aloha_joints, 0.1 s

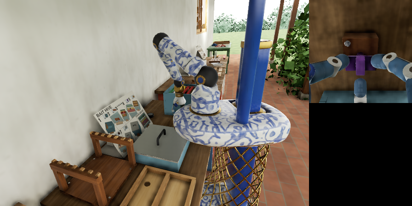R joints 44 55 -36 126 79 29 -90, 141 -339 62, 0 1 -100, 58 -82 -1, 34, tips 0 -25 147, 21 12 147, -22 12 147. Torso joints 595. Base. Camera 310 818 649, 1 -92 -38, -100 2 -8
[0.771, 0.954, -0.625, 2.192, 1.383, 0.511, -1.572, 0.24, 0.000, -0.025, 0.147, 0.021, 0.012, 0.147, -0.022, 0.012, 0.147, 0.595, 0.000, 0.000, 0.000]

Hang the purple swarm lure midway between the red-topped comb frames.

[0.771, 0.953, -0.626, 2.193, 1.387, 0.510, -1.575, 0.21, 0.000, -0.022, 0.147, 0.018, 0.011, 0.147, -0.019, 0.010, 0.147, 0.595, 0.000, 0.000, 0.000]
